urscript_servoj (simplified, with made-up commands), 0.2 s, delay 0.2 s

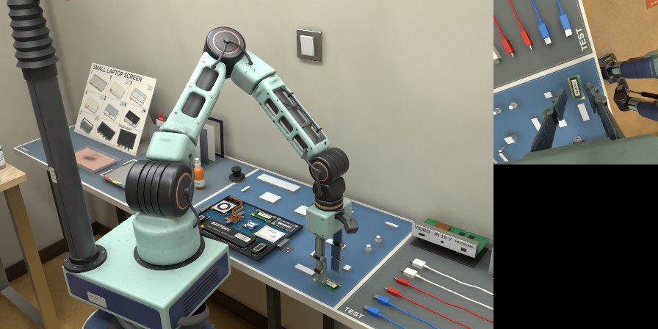R joints -12 56 -63 129 75 50 2, 311 -241 826, 0 -1 -100, -97 26 -1, 44. Torso joints 362. Base. Camera -665 -659 1655, 75 49 -45, 52 -85 -6
servoj([-0.2157, 0.9818, -1.1027, 2.2466, 1.3164, 0.8702, 0.0332])
rq_move(174)
set_torso([0.362])
set_base([0.000, 0.000, 0.0000])

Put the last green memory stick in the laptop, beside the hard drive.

servoj([-0.1852, 1.0200, -1.0323, 2.2439, 1.3949, 0.8346, 0.0115])
